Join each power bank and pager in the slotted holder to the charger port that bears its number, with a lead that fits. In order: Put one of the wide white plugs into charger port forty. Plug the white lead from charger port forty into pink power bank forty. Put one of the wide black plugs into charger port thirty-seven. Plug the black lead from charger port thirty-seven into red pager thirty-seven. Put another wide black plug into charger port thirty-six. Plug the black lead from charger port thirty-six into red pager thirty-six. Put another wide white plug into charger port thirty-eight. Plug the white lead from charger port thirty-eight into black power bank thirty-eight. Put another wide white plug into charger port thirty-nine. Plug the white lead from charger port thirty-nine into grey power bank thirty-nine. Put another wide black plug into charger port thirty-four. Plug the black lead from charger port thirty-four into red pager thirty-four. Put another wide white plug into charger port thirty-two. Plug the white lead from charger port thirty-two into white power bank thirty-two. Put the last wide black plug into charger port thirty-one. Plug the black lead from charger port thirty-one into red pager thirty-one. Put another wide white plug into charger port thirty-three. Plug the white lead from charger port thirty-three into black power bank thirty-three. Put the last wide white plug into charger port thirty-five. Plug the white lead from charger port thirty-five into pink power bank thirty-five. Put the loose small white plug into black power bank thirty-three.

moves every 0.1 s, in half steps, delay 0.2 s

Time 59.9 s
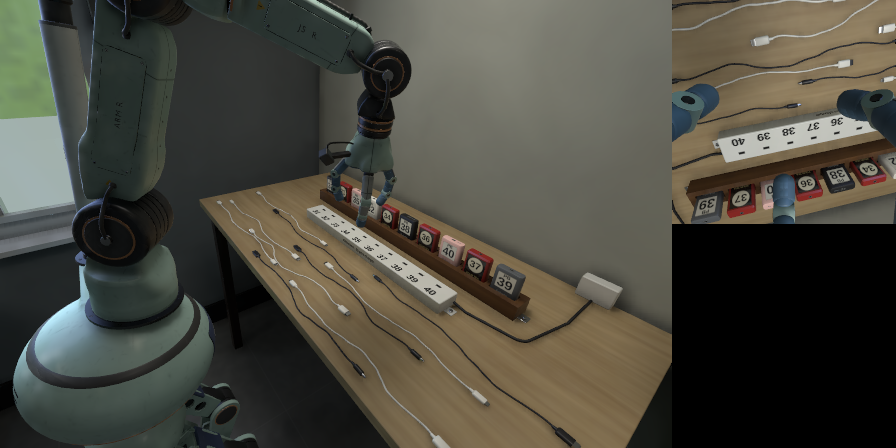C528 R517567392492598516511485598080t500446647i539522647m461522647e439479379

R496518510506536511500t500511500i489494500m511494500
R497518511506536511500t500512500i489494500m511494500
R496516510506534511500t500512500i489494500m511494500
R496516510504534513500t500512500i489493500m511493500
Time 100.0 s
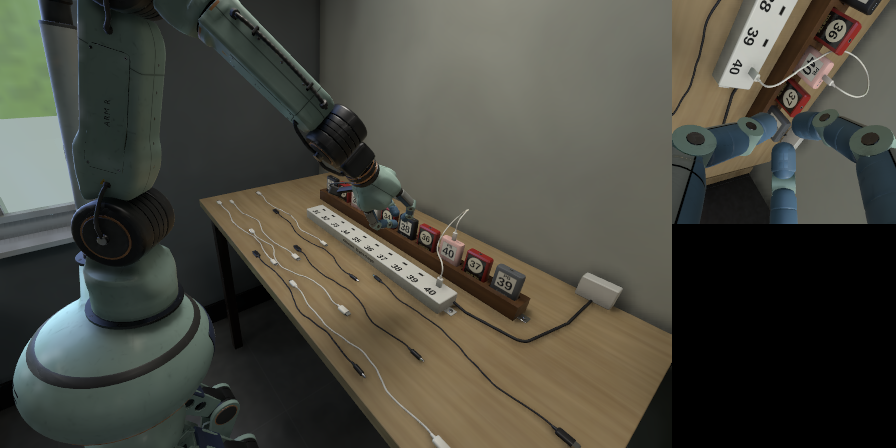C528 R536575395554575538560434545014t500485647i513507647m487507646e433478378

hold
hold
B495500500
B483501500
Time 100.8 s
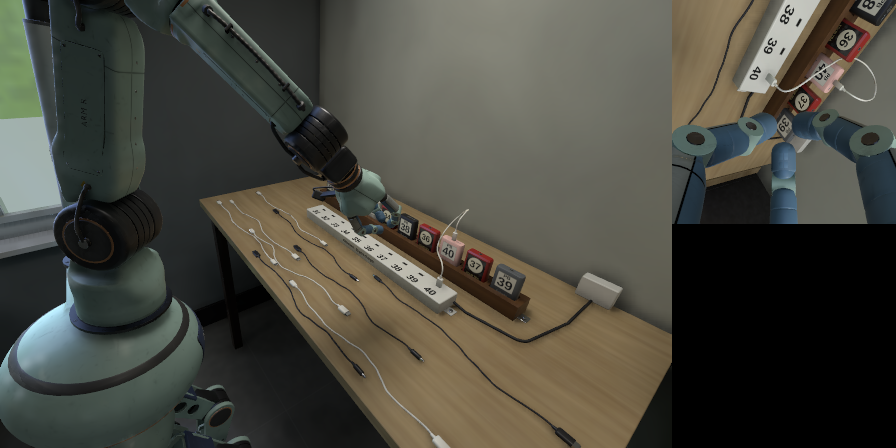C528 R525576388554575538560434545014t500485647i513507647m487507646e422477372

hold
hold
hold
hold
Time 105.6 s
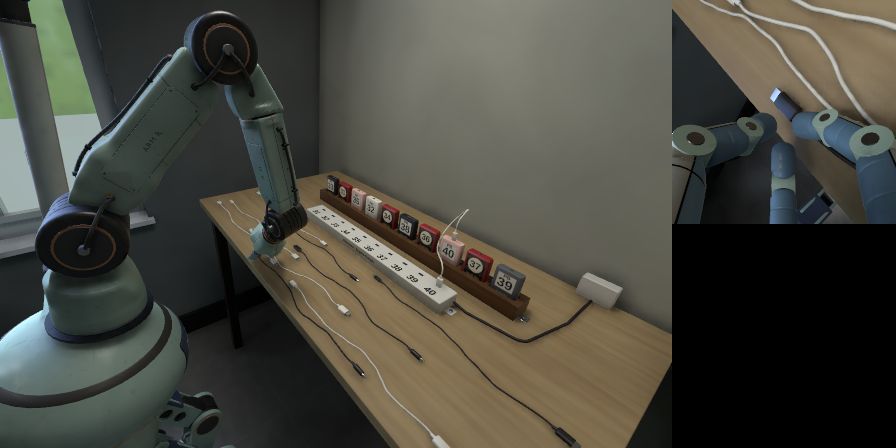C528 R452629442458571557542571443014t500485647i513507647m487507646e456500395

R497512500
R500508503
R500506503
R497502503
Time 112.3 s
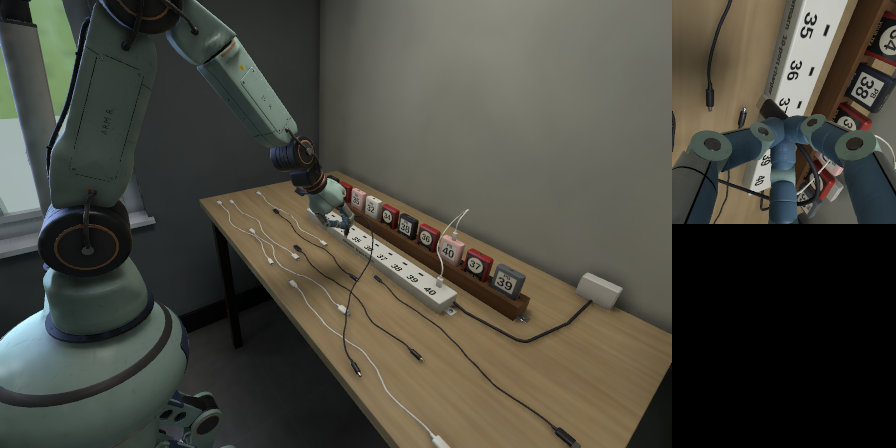C528 R514599433550581531577442526000t500493647i507503647m493503646e433484384

R578512509501480487500
R585526514499478490500
R589544521497478492500
R586558523499482493500
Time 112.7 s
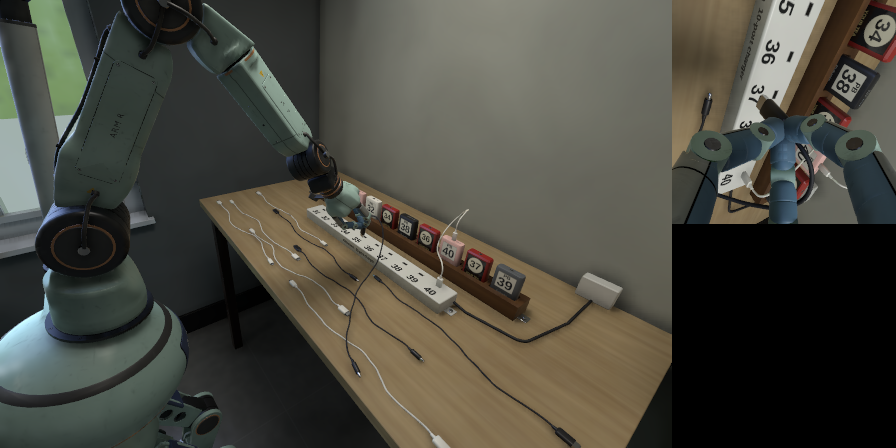C528 R526600434553577536570436534000t500493647i507503647m493503646e441487386

R569554518499486496500
R535530510
hold
R500498500
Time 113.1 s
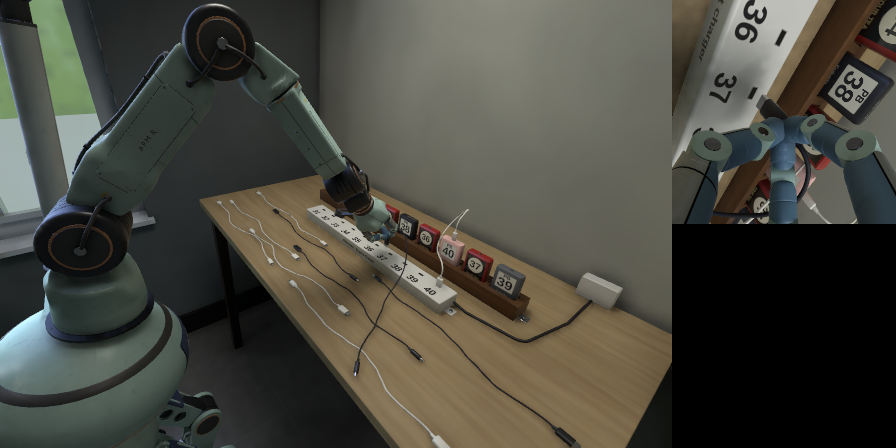C528 R544612439550576542561435544000t500493647i507503647m493503646e459501391

hold
hold
hold
hold
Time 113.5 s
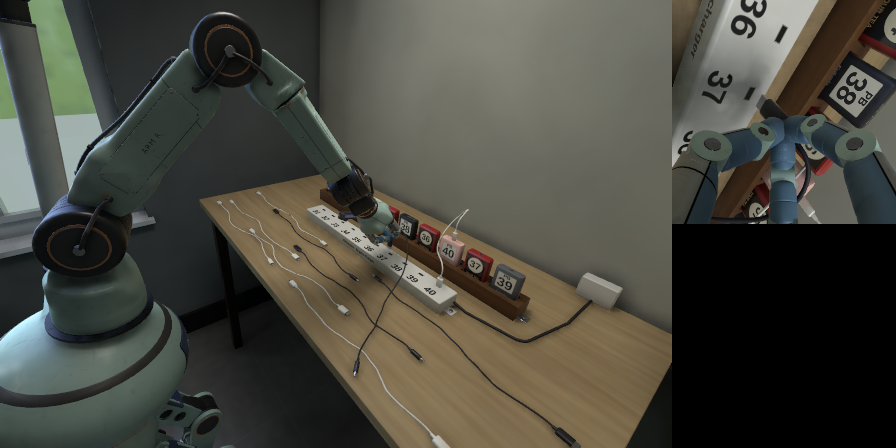C528 R544612439550575542561434544000t500493647i507503647m493503646e459501391

hold
hold
hold
hold
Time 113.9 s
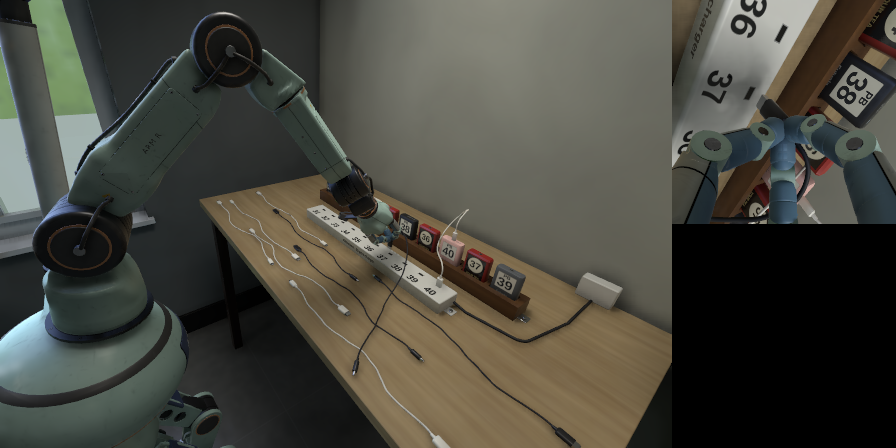C528 R544612439550575542561434544000t500493647i507503647m493503646e459501391

hold
hold
hold
hold
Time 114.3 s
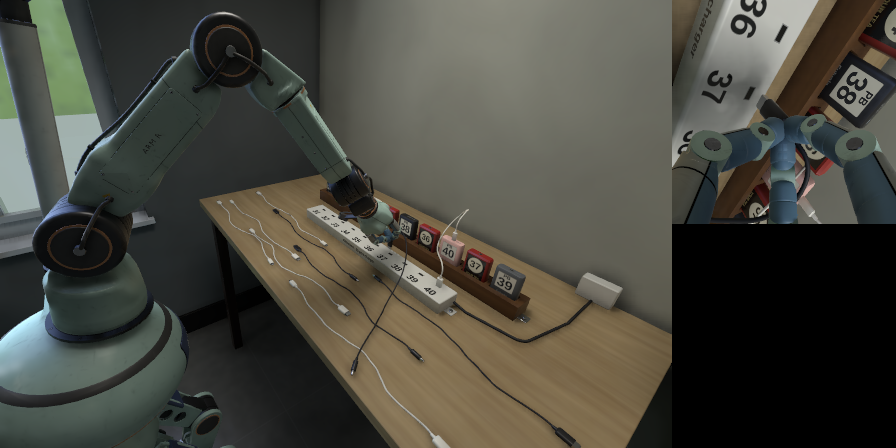C528 R544612439550575542561434544000t500493647i507503647m493503646e459501391

hold
R504504499500504500500
R507510496500508500500
R504514499500506500500
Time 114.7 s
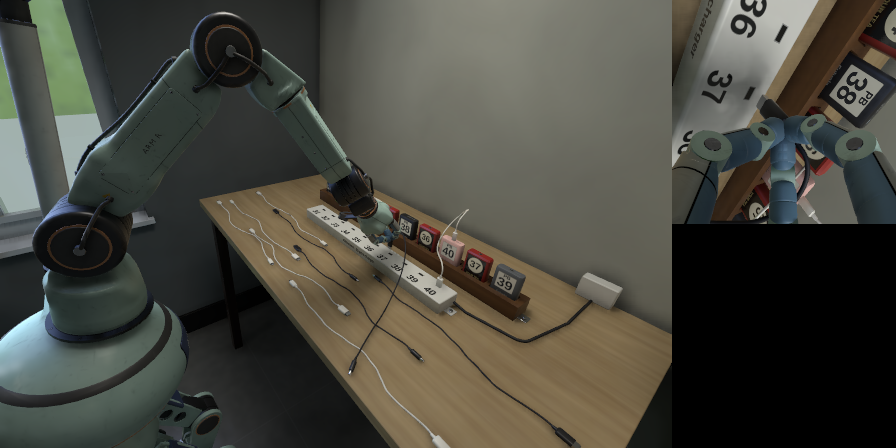C528 R544612439550575542561434544000t500493647i507503647m493503646e459501391

R503510500
R500506500
hold
hold
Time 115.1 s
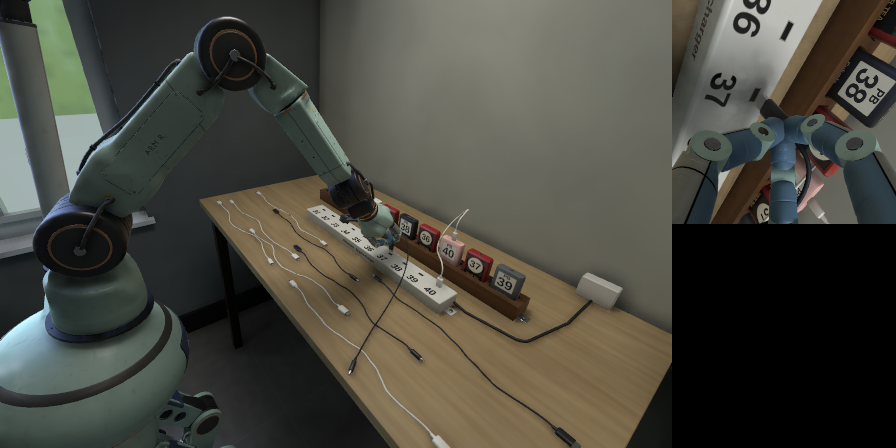C528 R545615438552575540563434542000t500493647i507503647m493503646e460502392

hold
R500502500
R500504500
R500506500
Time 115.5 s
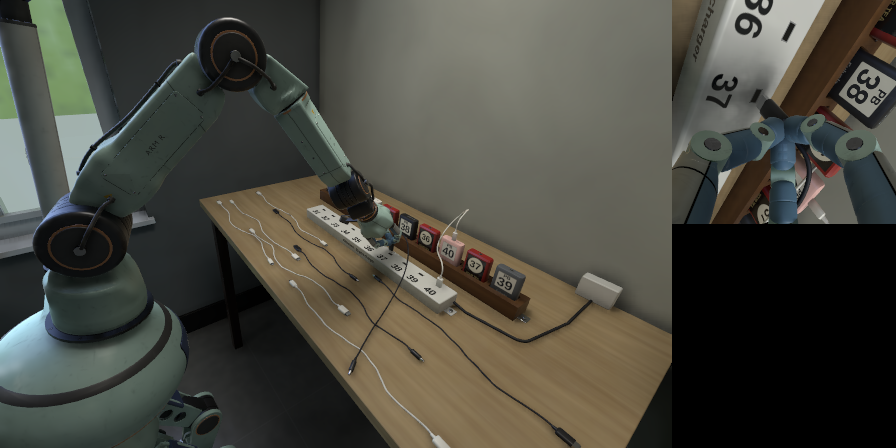C528 R545615438552575540563434542000t500493647i507503647m493503646e460502392

R500506500
R500506500
R500506500
hold
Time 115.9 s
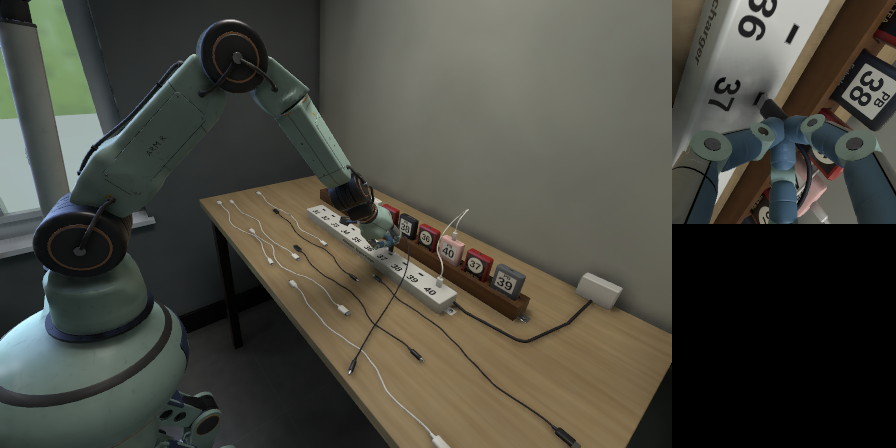C528 R545617438552575540563434542000t500493647i507503647m493503646e461503392

hold
hold
R500502500
R500506500
R499510499
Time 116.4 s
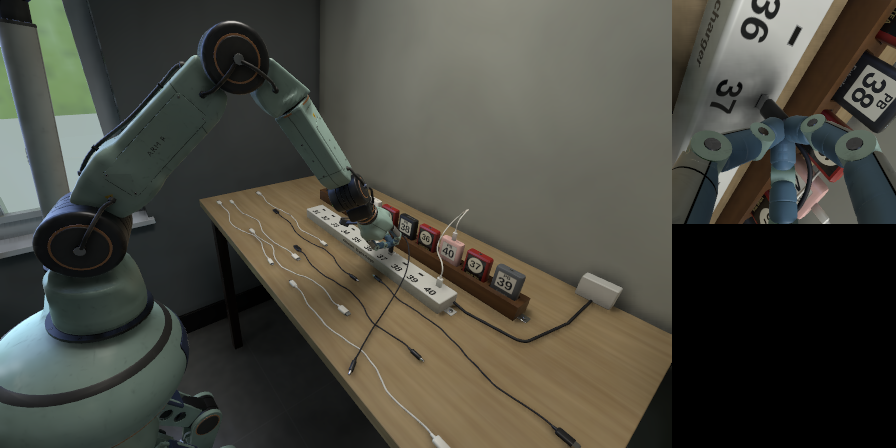C528 R545617438552575540563434542000t500493647i507503647m493503647e461503392

R497512497
R497518497t500506497
R497520497
R499522496
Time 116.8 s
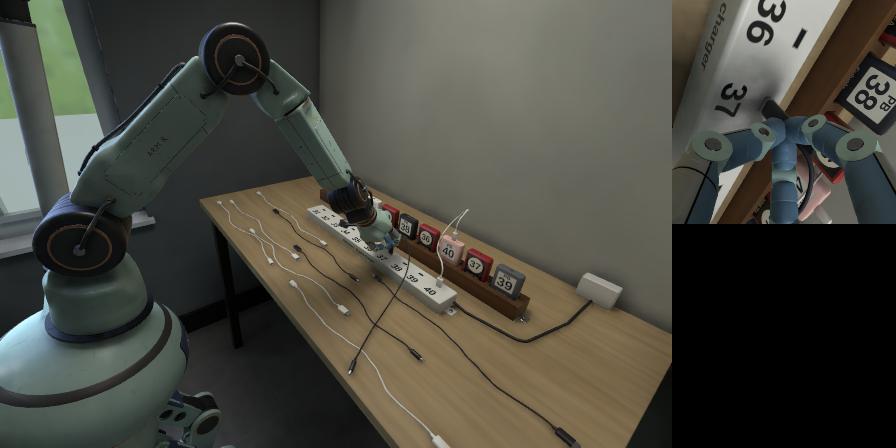C528 R545618438552575541562434542000t500494647i507505647m493504647e461504392

R500520497
R499522496
R500524497
R499524499
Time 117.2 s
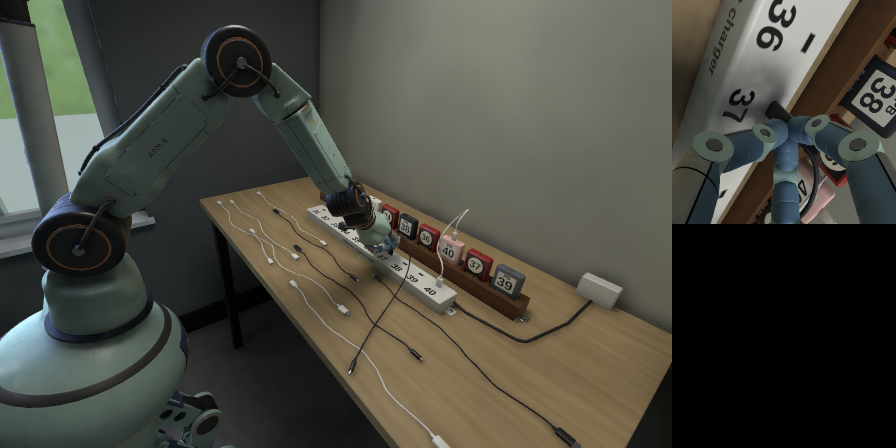C528 R544620437553574541562433541001t500495646i508507648m493506647e462505392

R497522503m509492495
R500520506i489491494
R503520506
R503518503
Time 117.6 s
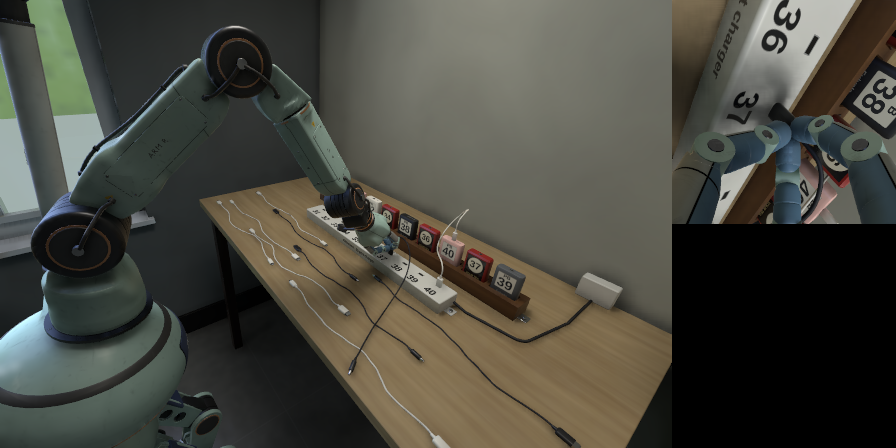C528 R544620437553574541562433541002t500497645i509509648m492508647e462505392

R501514501
R503504503
R503498503
R503494503
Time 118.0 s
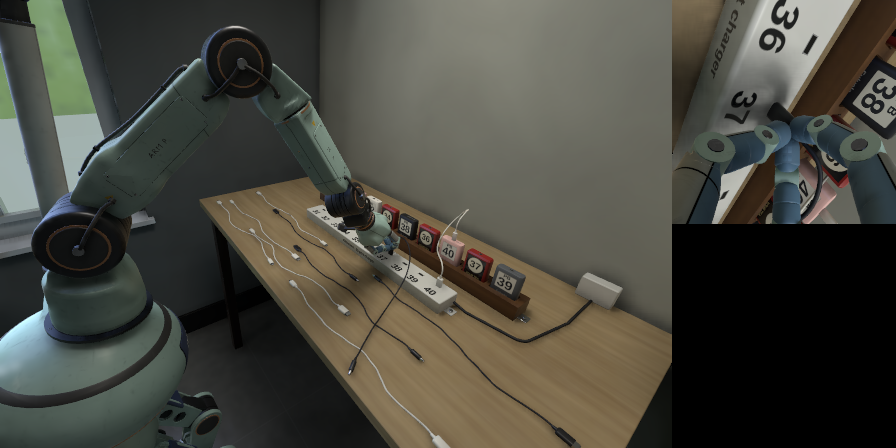C528 R544620438553574541562433541001t500497645i509508648m492507647e462505392

R503494503
R501496501
hold
R500500500t500506497i490494494m509494494
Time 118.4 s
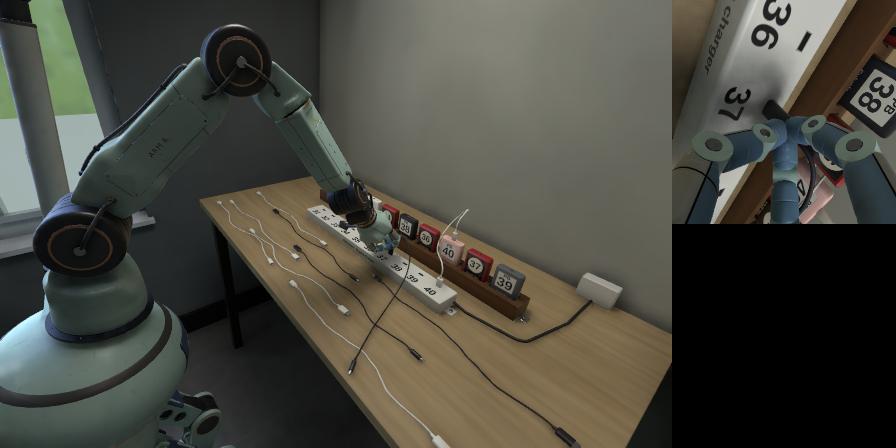C528 R545619438552575540563434542000t500495646i507504647m494504647e462504392

R500502500t500507496i489494493m511493493
Rt500508496i488493492m512493493
Rm512492492
Rt500509495i487492491m513491491
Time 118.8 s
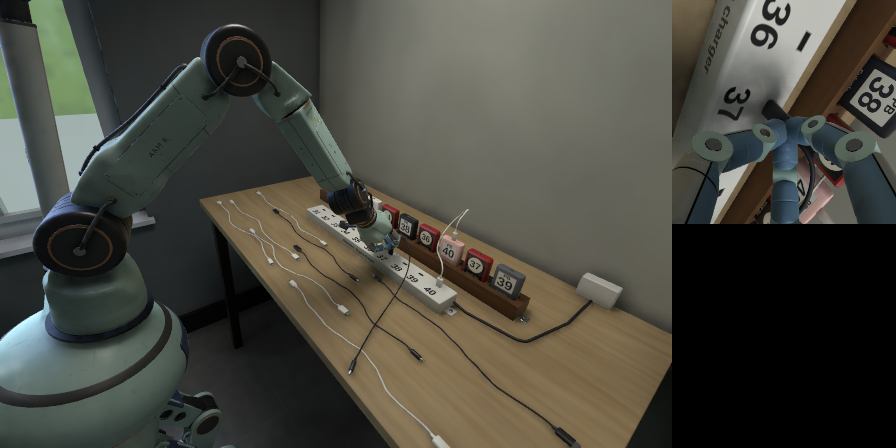C528 R545619438552575540563434542000t500495646i506504647m494505647e462504392

R500502500t500510494i486491490m514491490
Rt500511494i485490490m515490490
Ri485490489
Rt500505496i490493492m510493493
Rt500495499i501500497m499499497
Rt500488501i508504500m491504500
Rt500488502i509505501m490505501
hold
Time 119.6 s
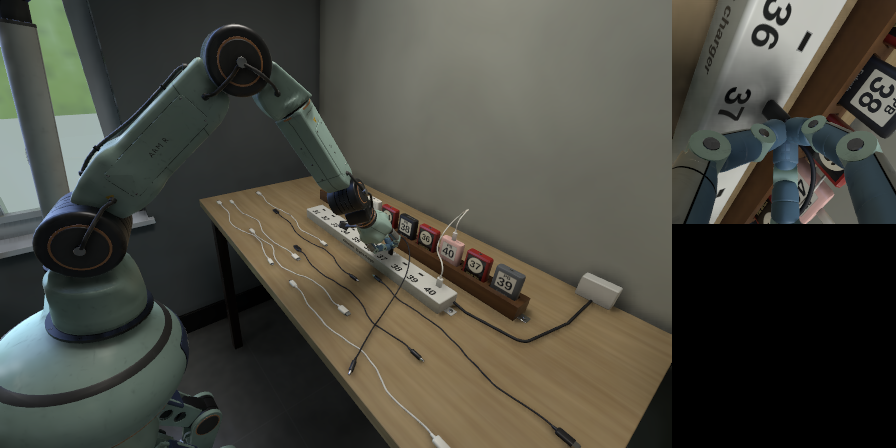C528 R545619438552575540563434542000t500494645i507504646m494505646e462504392

Rt500497500
Rm499500500
hold
hold
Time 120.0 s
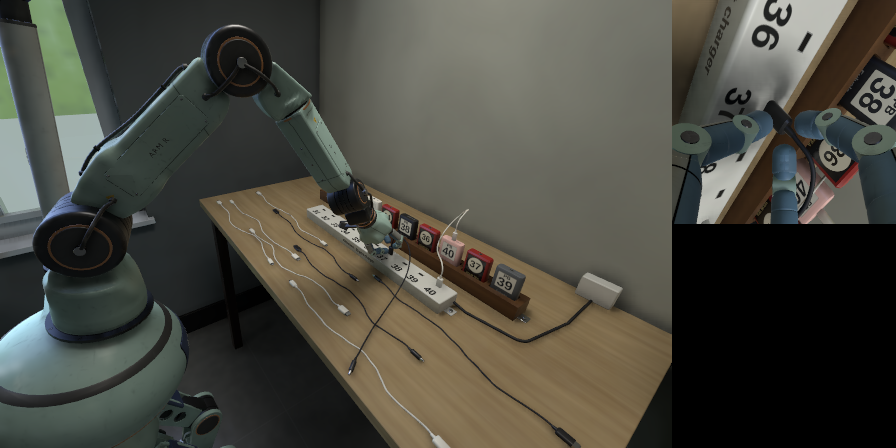C528 R545619438552575540563434542020t500482646i516509647m484509647e462504392

R499500499
R497498497
R496492496
R490486493
R484478487
R477466480
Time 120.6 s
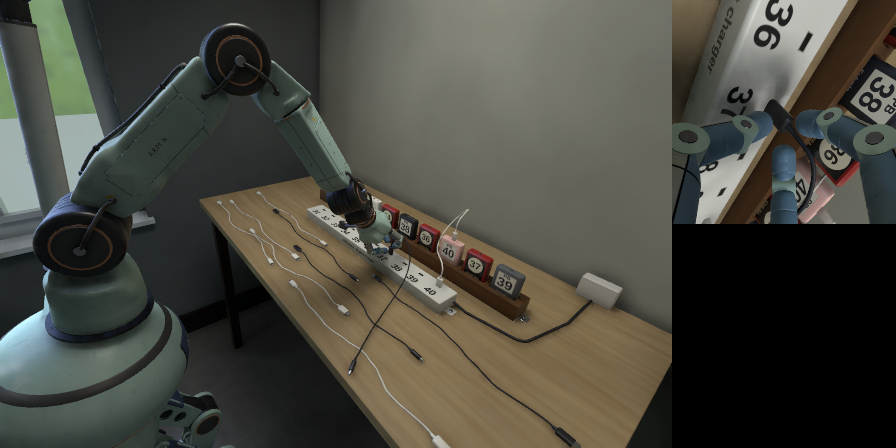C528 R544619438552575540563434542020t500482646i516509647m484509647e461504392

R472458478
R467454476486496497500
R467456476472492492500
R473466476469492492500
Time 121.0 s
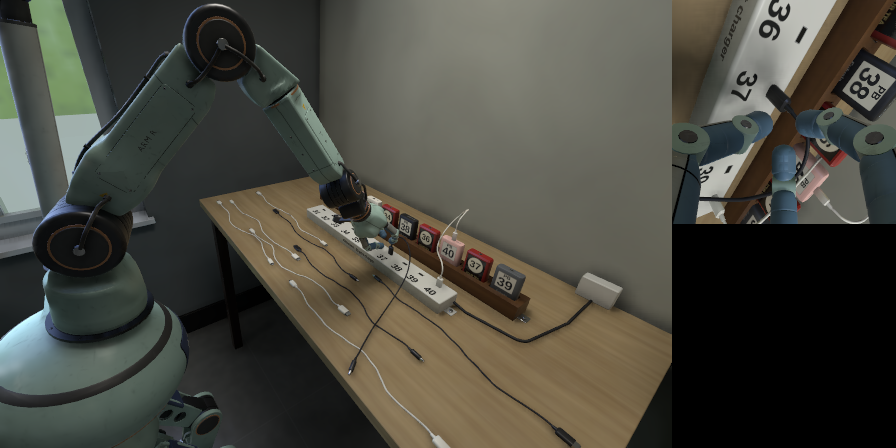C528 R540612434552575541562434542020t500482646i516509647m484509647e455497389

R481480476472494495500
R490492485482498499500
R496496493490498499500
R499498496494498500500
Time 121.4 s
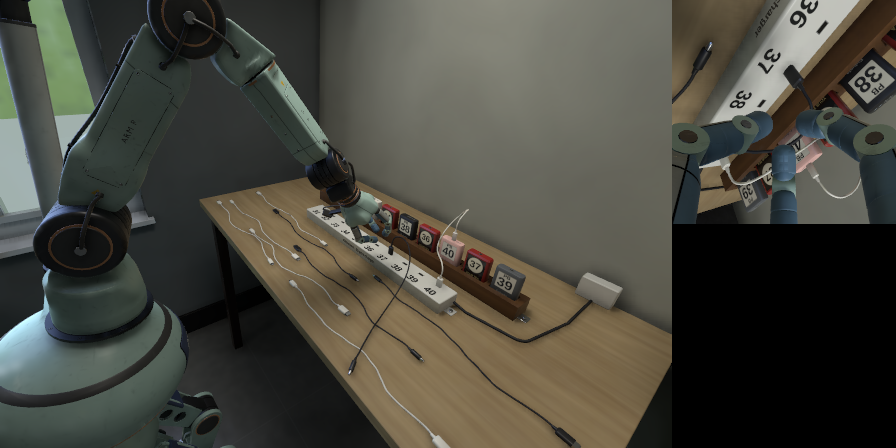C528 R534604428554580526556442559020t500482646i516509647m484509647e446490387

R497496492493500499500
R493494479480498500500
R490494465467494502500
R488498458465494505500
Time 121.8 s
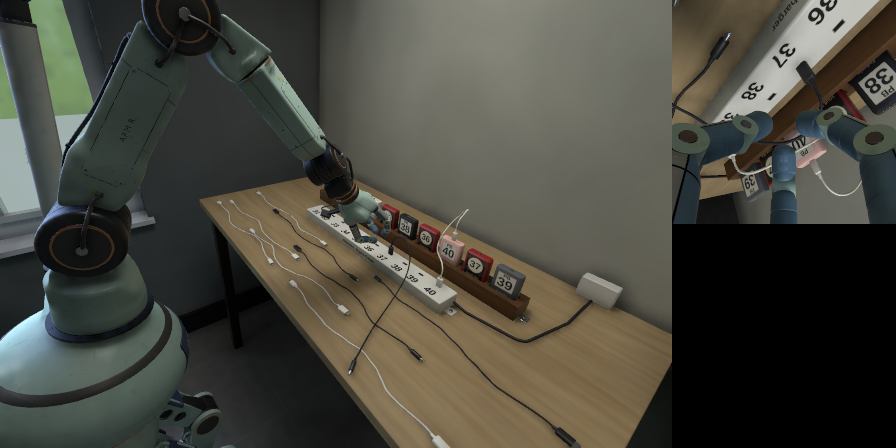C528 R533603426555580523556445562020t500482646i516509647m484509647e445490387

R490500453463496506500
R493502451462496507500
R494504452462496510500
R495506453463496514500
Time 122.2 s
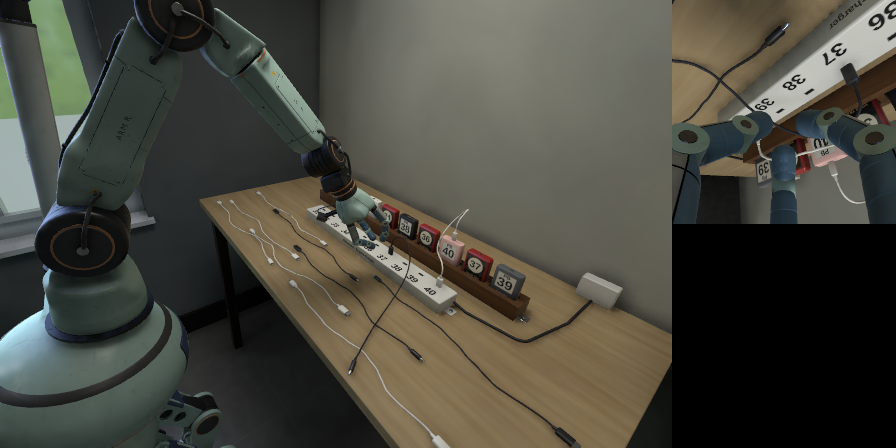C528 R531603417552585504554463576020t500482646i516509647m484509647e443489387

R495506453465496516500
R494506452466496517500
R494506452468498519500
R497504452469498523500
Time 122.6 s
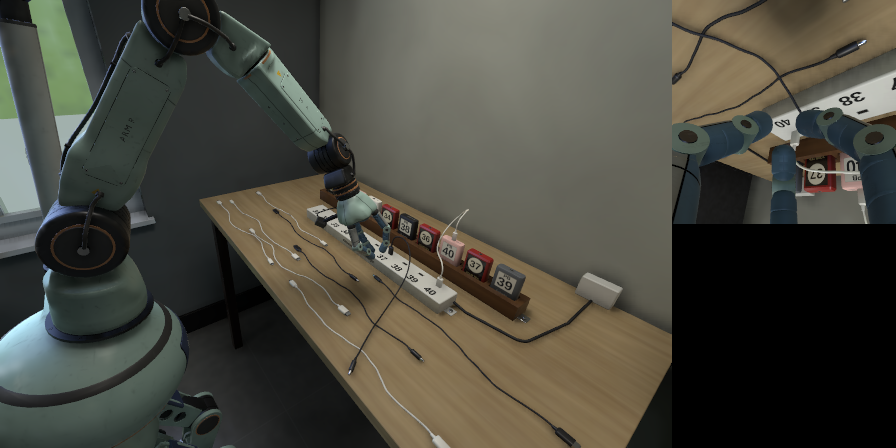C528 R529604404543588480553494585020t500482646i516509647m484509647e445491388

R497506452470498524500
R497506452472500526500
R495508451473502527500
R497508452476502530500
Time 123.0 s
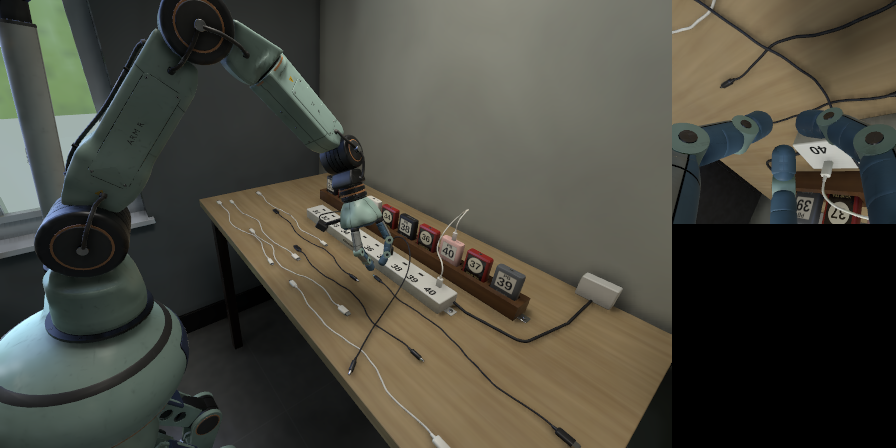C528 R528605395530588463550518584020t500482646i516509647m484509647e449493389

R498510451478502531500
R497516449479504533500
R495522448482506533500
R497528446485506533500
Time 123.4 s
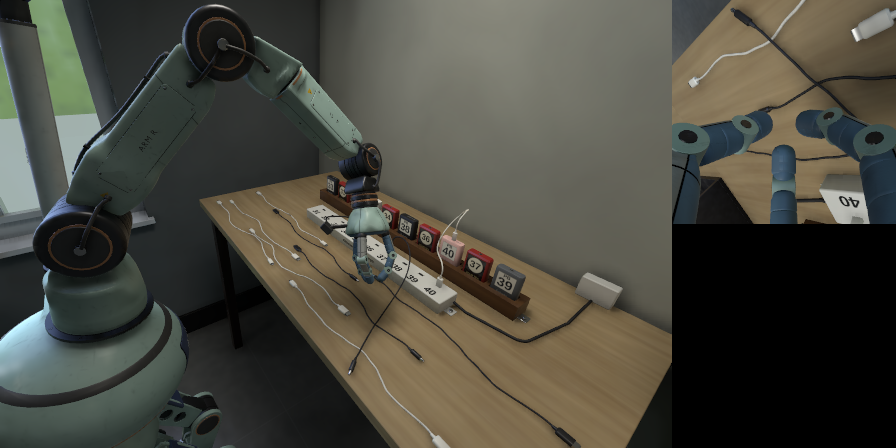C528 R526607382508583445543547577020t500482646i516509647m484509647e460502391

R497540443486508534500
R495558439488510533500
R495570439489512531500
R497548460494508520500
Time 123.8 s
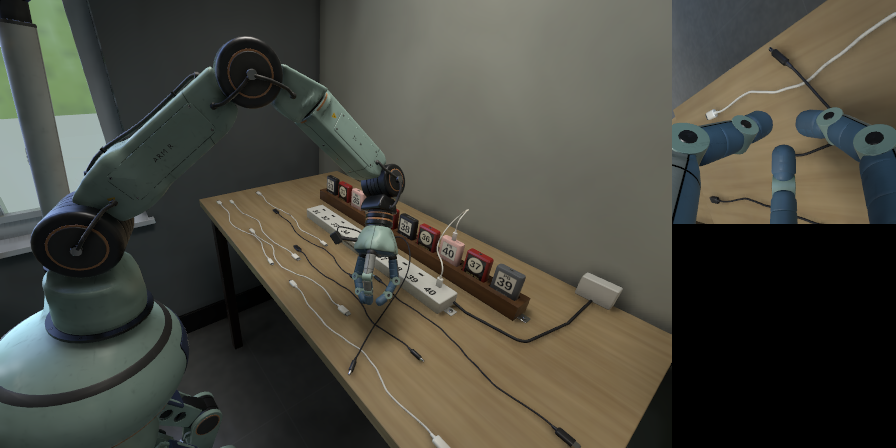C528 R525612371487577438534563570020t500482646i516509647m484509647e468510390

R498518484
hold
hold
hold
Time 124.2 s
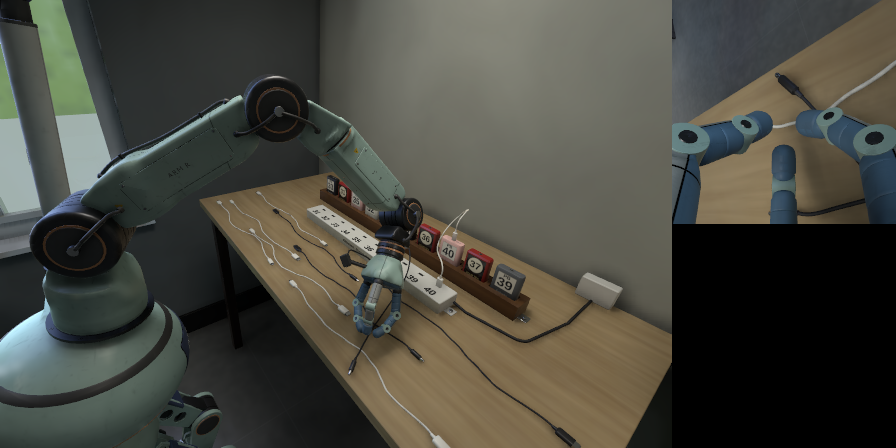C528 R524622363472571435528570565020t500482646i516509647m484509647e477521388

hold
R501500501
hold
hold
hold
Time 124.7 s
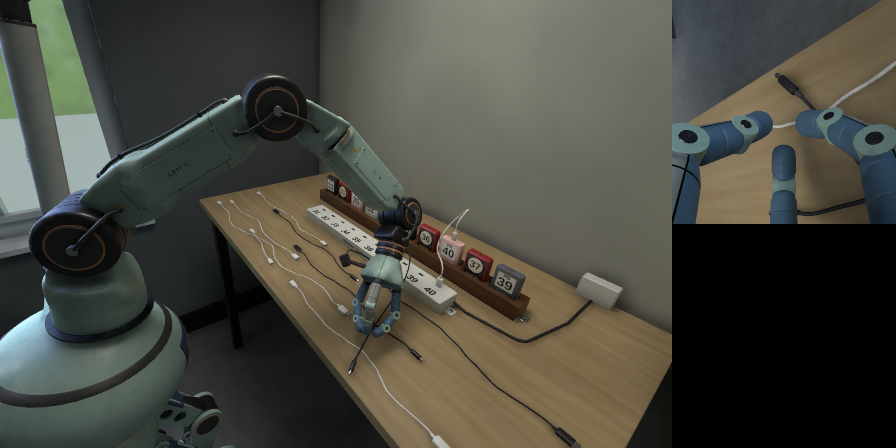C528 R524622363472571435528570565020t500482646i516509647m484509647e477521388

R489514483500498500500
R476526468499496501500
R470532462499496501500
R471530466500496500500
R483526477
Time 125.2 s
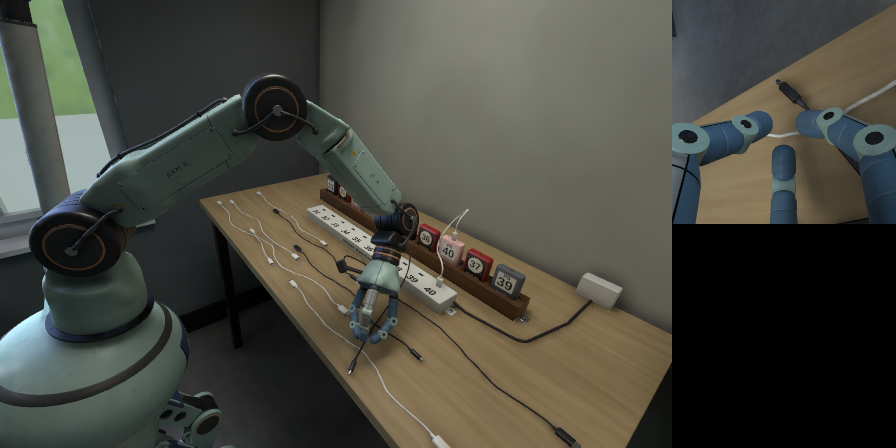C528 R520626358473571434526571565020t500482646i516509647m484509647e477520386

R493520490
R499516499
R499512499
R500508497
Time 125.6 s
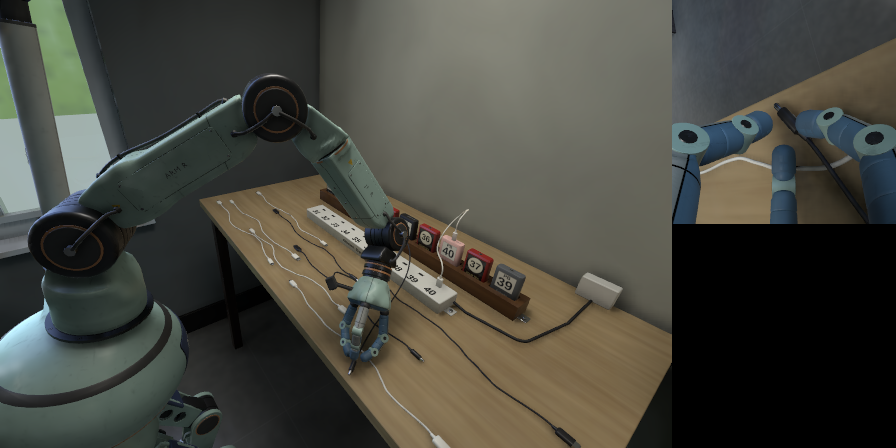C528 R517631354474571434525571566020t500482646i516509647m484509647e478520385

R500506497
R500504497
R499502496
R497502494i500501500m500501500
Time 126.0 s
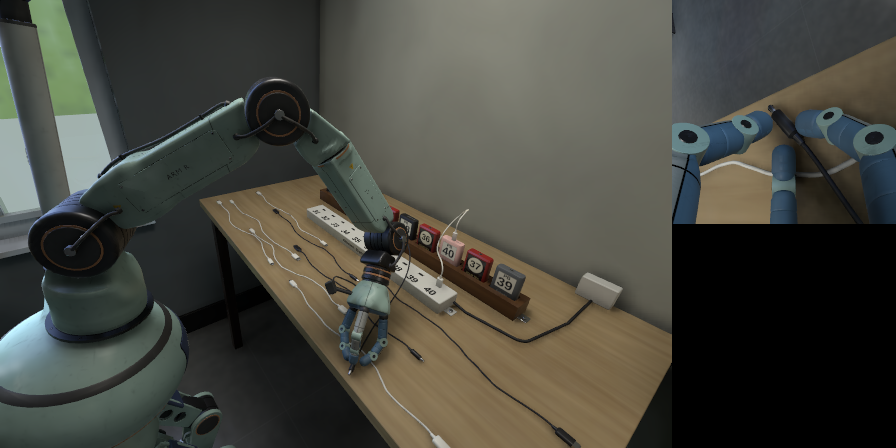C528 R517633354474571434525571566020t500482646i516509647m484509647e479522385

R497502494
R499504496
R499506499i501502500
R500506500m499502501
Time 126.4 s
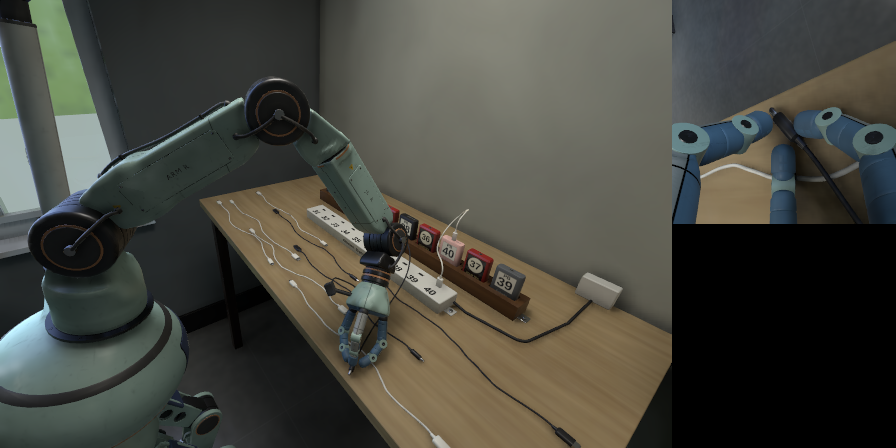C528 R517633353474571434525571566019t500482646i515508646m485508646e479521385

Ri501503501
Ri501504501m498504501
R499504499
Rt500504500i497501501m503501501
R499506499
R497508497t500504500i497500501m503500501
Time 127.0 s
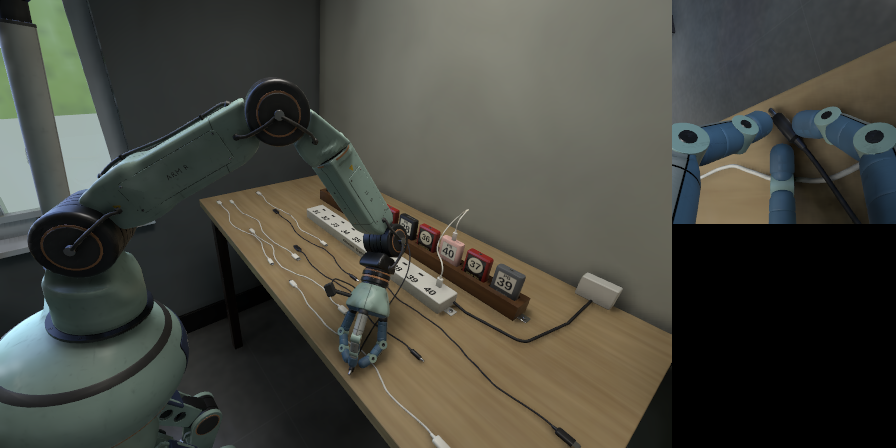C528 R517633353474571434526571566018t500482646i515507645m485507645e479522385

Rt500504500i496500501m504500501
R499506499t500504500i501503501m500503501
R499506499t500504500
Rt500505500
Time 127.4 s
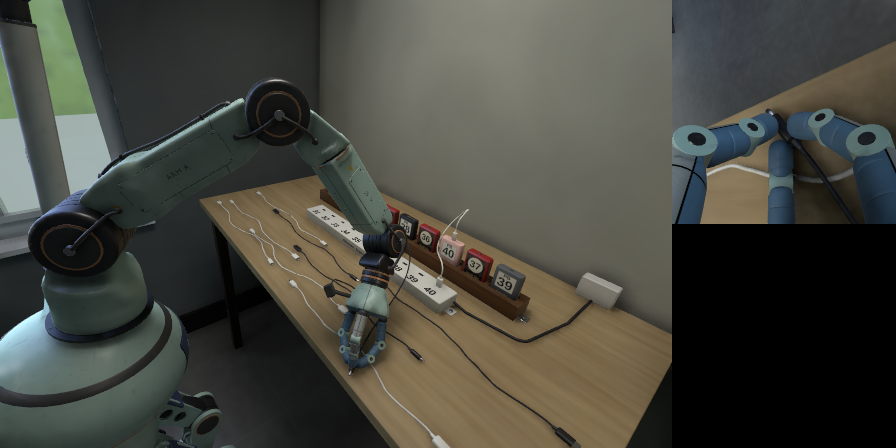C528 R516634353474571434526571566009t500488646i512504646m488504646e479522385

hold
Rt500503498i496501499m505501499
Rt500508495i488496495m512496495
hold
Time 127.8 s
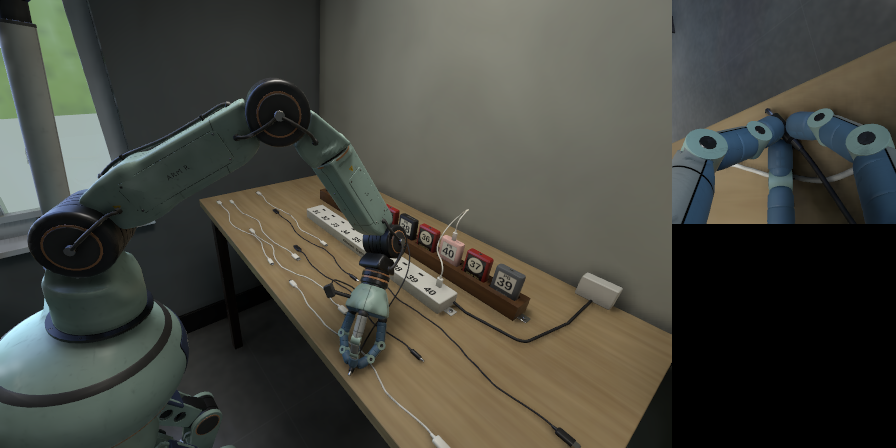C528 R516634353474571434526571566006t500491647i512504645m488504646e479522385

R499498499t500508496i488496495m512496494
R499492499t500509496i488496494m513496494
R499486499t500509495i487495492m514495492
R500478500i486494492m515494492
R500466500t500508495i485494491m516494491
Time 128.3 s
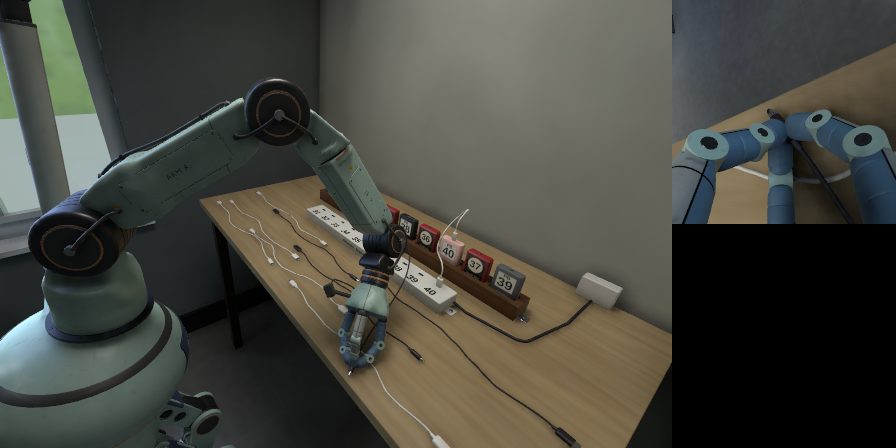C528 R516633353474571434525571566002t500495645i511503646m489503646e478521385

R500458500t500508495i484493491m517493490
R500452500t500509495i483493490m518493489
R500452500i482492489m518492489
R500470500t500509495
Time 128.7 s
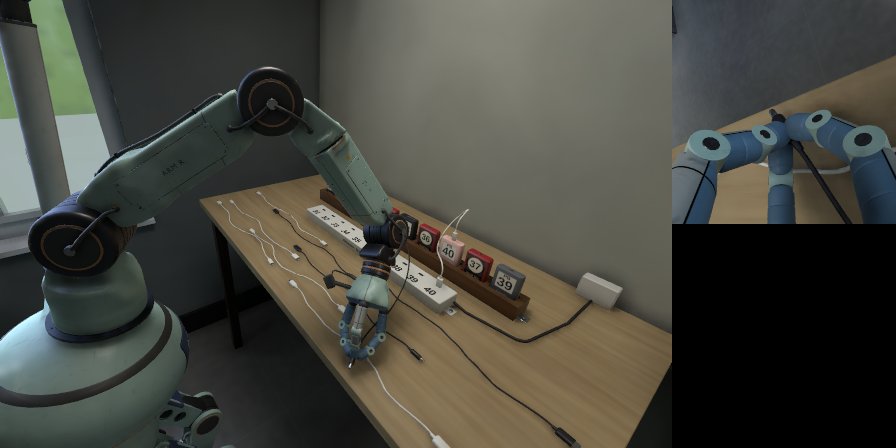C528 R516625353474571434525571566001t500496644i510503645m490503646e475515384

R500488500
hold
hold
Rm519492488
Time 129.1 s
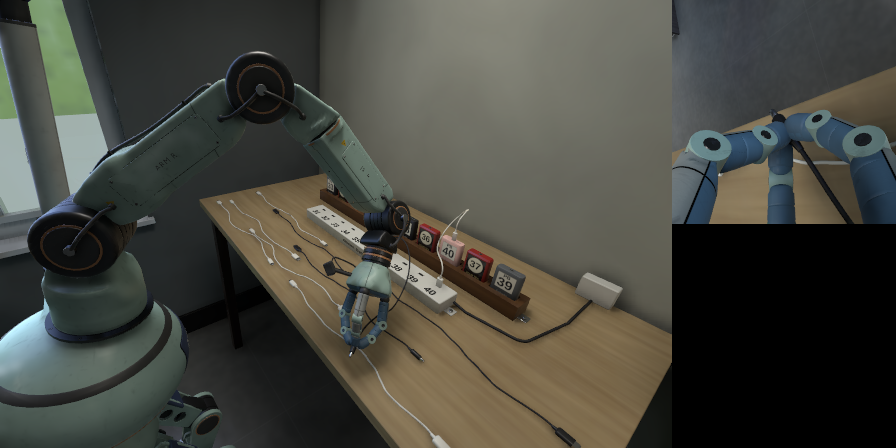C528 R516620353474571434526571566001t500497644i510503645m490503646e473513383

hold
R501498501501500499500
R511478508511504491500
R518458515523510483500
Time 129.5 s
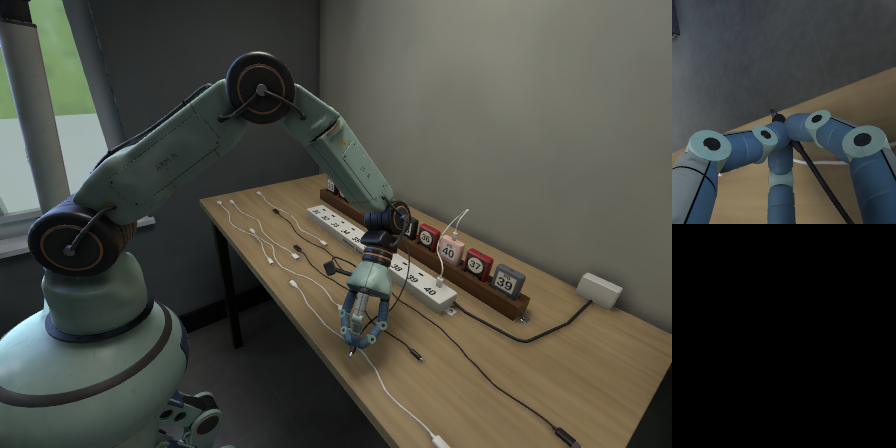C528 R516620353474571434526571566001t500497644i510503645m490503646e473513383

R521446518528512477500
R521448518527510479500
R526448520527510479500
R526450520528512480500
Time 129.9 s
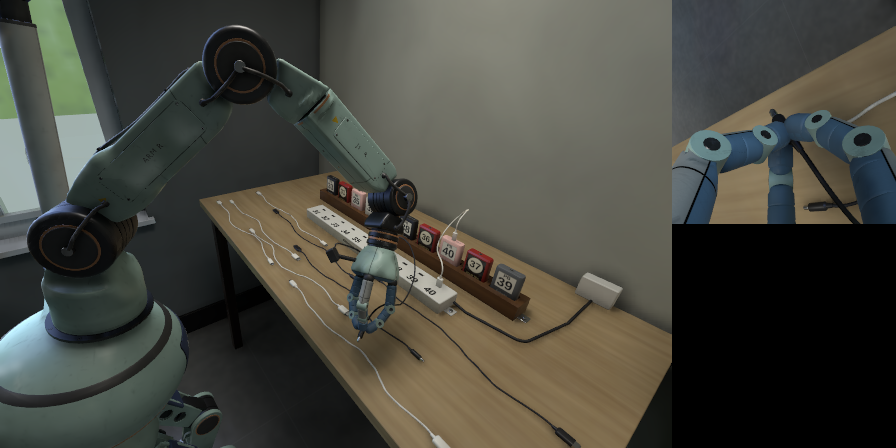C528 R521610357482585450540553575001t500497644i510503645m490503646e465503379

R528450522530512479500
R531452525528510477500
R538454529527510479500
R547456535528512480500
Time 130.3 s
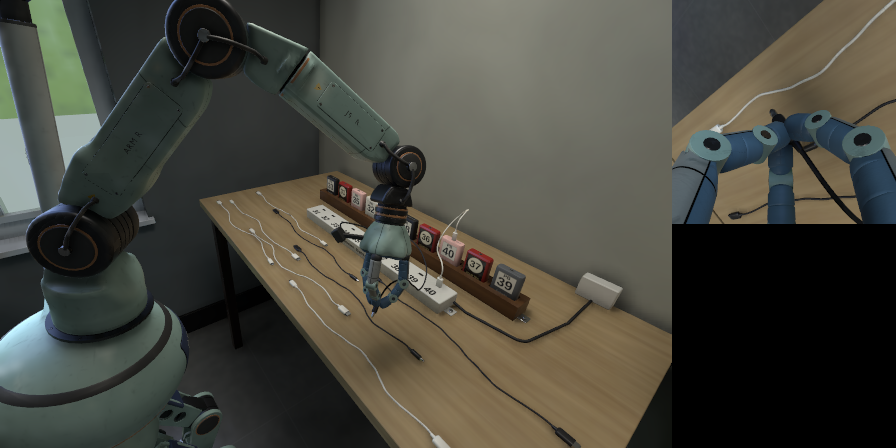C528 R527599362493595470553529580001t500497644i510503645m490503646e457495375

R555458543528512480500
R563460548527510479500
R571462553528510477500
R573464555528510477500
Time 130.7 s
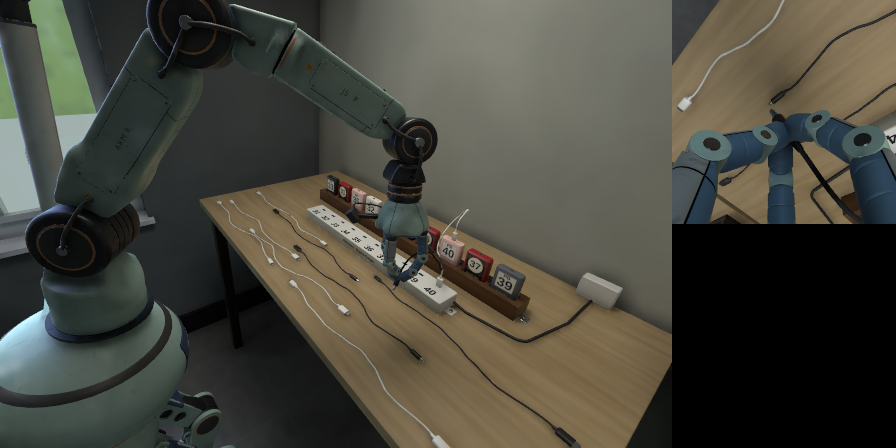C528 R538591371505599487561507579001t500497644i510503645m490503646e456494374

R575464557528512477500t500508495i482493489
R575464560530512479500
R575470560527510479500
R577478559527510479500
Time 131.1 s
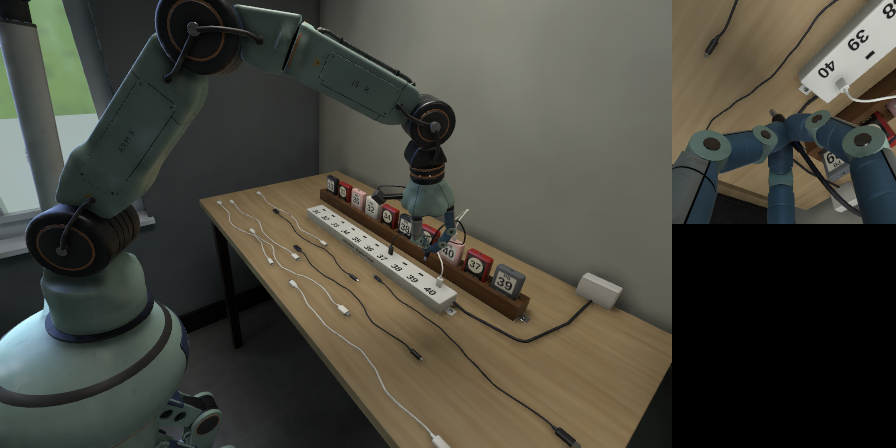C528 R554583383521598507567481572001t500497644i510503645m490503646e458495373

R580492562527510479500
R582506562525510480500
R581522560523508483500
R577536559520506483500
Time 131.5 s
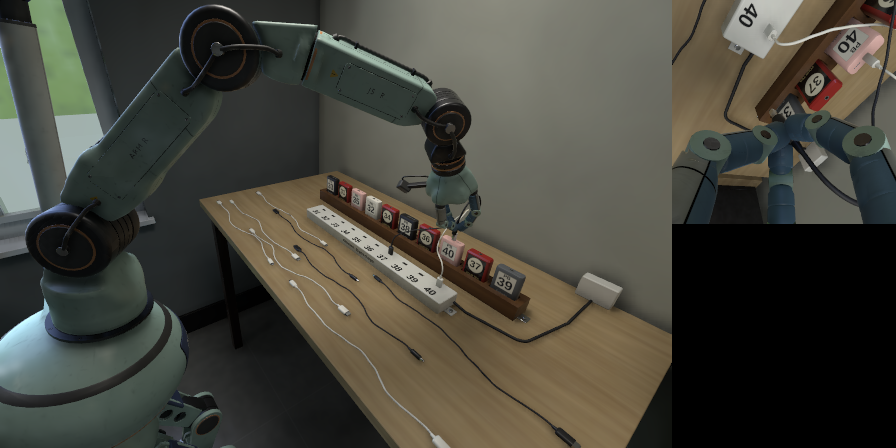C528 R572579397536591523567458561001t500497644i510503645m489503646e464500374

R573546557517506486500
R571556556515506487500
R563570548511504491500
R548578536506502494500
